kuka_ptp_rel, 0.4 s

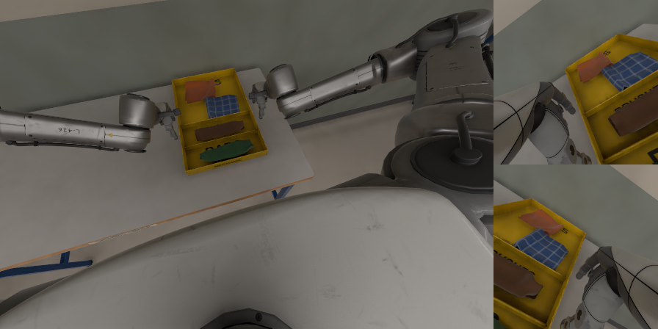R joints 65 67 -94 125 24 -60 102, 596 -224 936, 1 7 -100, 100 -6 1, 49, tips 11 6 134, 16 96 136, 7 47 80, -11 44 71. L joints 83 53 -111 122 27 -61 117, 604 123 937, 0 -7 -100, -100 -1 0, 51, tips 11 -5 134, 16 -97 135, 7 -47 80, -11 -43 71. Torso joints 785. Base. Camera 115 -20 1462, 41 -14 -90, -31 -95 0

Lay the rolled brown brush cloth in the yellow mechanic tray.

R: PTP_REL {A1 -0.07, A2 5.78, A3 0.45, A4 6.35, A5 0.39, A6 -0.46, A7 -1.12}
R: GRIP(72.3)
R: SET_thumb({thumb_x -1.9, thumb_y -12.1, thumb_z -0.6})
R: SET_index({index_x 0.5, index_y 12.1, index_z -0.9})
L: PTP_REL {A1 0.57, A2 5.34, A3 -0.03, A4 6.94, A5 -1.22, A6 -1.87, A7 -0.52}
L: GRIP(73.3)
L: SET_thumb({thumb_x -2.0, thumb_y 11.4, thumb_z -0.9})
L: SET_index({index_x -0.1, index_y -10.8, index_z -0.9})
